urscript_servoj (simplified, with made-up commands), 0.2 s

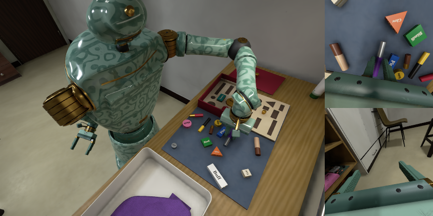R joints -35 -1 -29 40 46 121 149, -132 -323 497, 36 -89 -28, -93 -36 -4, 110. L joints 104 37 -91 103 -128 105 -53, 548 158 763, 0 0 -100, -100 -8 0, 23. Torso joints 140. Base. Camera 620 -271 1367, -50 45 -74, 74 67 -9
right: servoj([-0.6025, -0.0164, -0.5121, 0.7021, 0.7948, 2.1179, 2.5967])
right: rq_move(0)
left: servoj([1.8206, 0.6512, -1.5909, 1.7934, -2.2337, 1.8364, -0.9255])
left: rq_move(201)
set_torso([0.140])
set_base([0.000, 0.000, 0.0000])

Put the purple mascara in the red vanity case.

left: servoj([1.8148, 0.6504, -1.5923, 1.7894, -2.2367, 1.8290, -0.9244])
set_base([0.000, 0.000, 0.0001])
